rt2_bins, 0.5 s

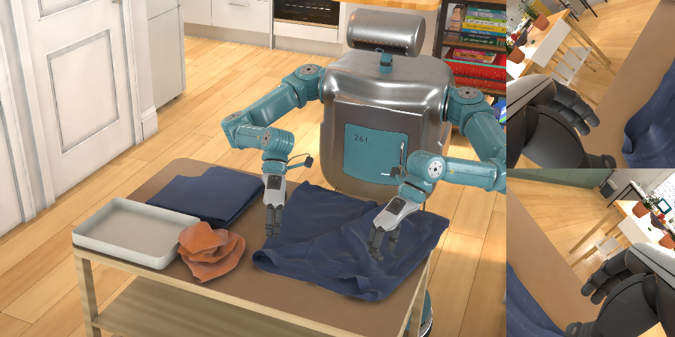R 662 -112 920, 8 2 -100, 96 27 8, 35, tips 15 22 125, 21 72 126, 4 72 125. L 655 166 930, 1 0 -100, -91 41 -1, 37, tips 15 -21 124, 21 -73 125, 4 -73 125. Base. Camera 1934 425 1829, -80 -38 -47, -43 90 0

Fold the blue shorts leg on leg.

0 73 177 136 125 135 185 160 128 128 128 128 128 128 128 128 128 123 123 120 131 123 85 155 128 128 128 128 128 128 128 128 128 128 128 128
